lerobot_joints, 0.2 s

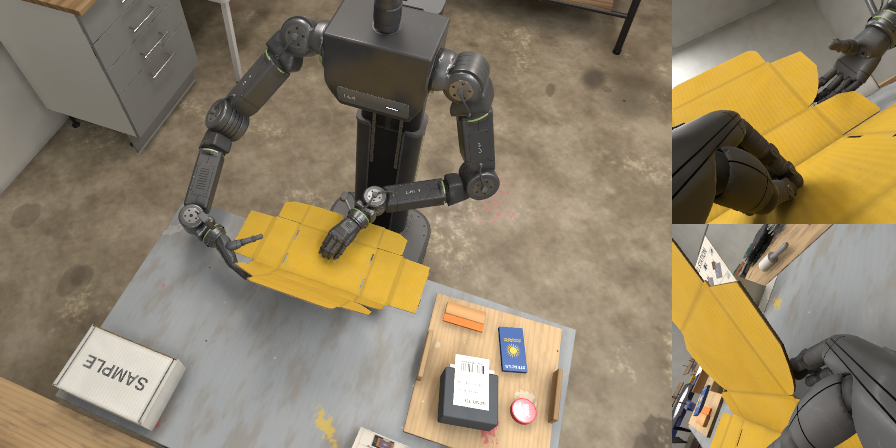R joints 37 36 -44 60 133 -63 9, 546 -150 958, -36 93 -1, 87 33 -37, 81, tips 13 -11 103, 17 82 106, 3 90 105, -11 90 102, -24 88 86. L joints 6 25 -62 105 -65 -41 98, 431 -21 873, 62 -36 -70, -72 11 -69, 0, tips 10 -39 103, 18 -41 105, 2 -44 106, -10 -43 102, -24 -40 92. Torso joints 801. Base. Camera 1042 275 2109, -49 -20 -85, -37 93 -1
{"right_j1.pos": 37.2, "right_j2.pos": 36.5, "right_j3.pos": -43.7, "right_j4.pos": 59.9, "right_j5.pos": 132.8, "right_j6.pos": -63.5, "right_j7.pos": 9.0, "right_grip.pos": 100, "right_thumb_x.pos": 12.7, "right_thumb_y.pos": -10.7, "right_thumb_z.pos": 103.2, "right_index_x.pos": 17.4, "right_index_y.pos": 81.7, "right_index_z.pos": 106.3, "right_middle_x.pos": 3.4, "right_middle_y.pos": 89.8, "right_middle_z.pos": 105.2, "right_ring_x.pos": -10.5, "right_ring_y.pos": 90.0, "right_ring_z.pos": 102.1, "right_little_x.pos": -23.7, "right_little_y.pos": 87.9, "right_little_z.pos": 85.7, "left_j1.pos": 6.0, "left_j2.pos": 25.0, "left_j3.pos": -61.5, "left_j4.pos": 105.3, "left_j5.pos": -64.8, "left_j6.pos": -40.8, "left_j7.pos": 97.7, "left_grip.pos": 0, "left_thumb_x.pos": 10.3, "left_thumb_y.pos": -39.2, "left_thumb_z.pos": 102.7, "left_index_x.pos": 17.6, "left_index_y.pos": -41.2, "left_index_z.pos": 105.2, "left_middle_x.pos": 2.5, "left_middle_y.pos": -44.2, "left_middle_z.pos": 106.1, "left_ring_x.pos": -10.1, "left_ring_y.pos": -42.9, "left_ring_z.pos": 101.6, "left_little_x.pos": -23.7, "left_little_y.pos": -40.0, "left_little_z.pos": 92.1, "t1.pos": 801.4, "forward.pos": 0.0, "left.pos": 0.0, "turn_left.pos": 0.0}

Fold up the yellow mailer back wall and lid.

{"right_j1.pos": 38.3, "right_j2.pos": 39.2, "right_j3.pos": -45.7, "right_j4.pos": 65.1, "right_j5.pos": 129.0, "right_j6.pos": -64.5, "right_j7.pos": 4.7, "right_grip.pos": 100, "right_thumb_x.pos": 12.5, "right_thumb_y.pos": -10.3, "right_thumb_z.pos": 103.3, "right_index_x.pos": 16.4, "right_index_y.pos": 76.7, "right_index_z.pos": 107.3, "right_middle_x.pos": 3.5, "right_middle_y.pos": 90.0, "right_middle_z.pos": 105.2, "right_ring_x.pos": -10.6, "right_ring_y.pos": 89.9, "right_ring_z.pos": 102.2, "right_little_x.pos": -23.7, "right_little_y.pos": 87.8, "right_little_z.pos": 85.8, "left_j1.pos": 6.2, "left_j2.pos": 24.7, "left_j3.pos": -61.5, "left_j4.pos": 103.9, "left_j5.pos": -64.4, "left_j6.pos": -40.3, "left_j7.pos": 98.3, "left_grip.pos": 1, "left_thumb_x.pos": 13.6, "left_thumb_y.pos": -42.2, "left_thumb_z.pos": 102.0, "left_index_x.pos": 16.9, "left_index_y.pos": -35.5, "left_index_z.pos": 103.0, "left_middle_x.pos": 3.3, "left_middle_y.pos": -37.3, "left_middle_z.pos": 103.8, "left_ring_x.pos": -10.0, "left_ring_y.pos": -42.6, "left_ring_z.pos": 101.6, "left_little_x.pos": -23.6, "left_little_y.pos": -39.9, "left_little_z.pos": 92.1, "t1.pos": 799.8, "forward.pos": 0.0, "left.pos": 0.3, "turn_left.pos": 0.0}
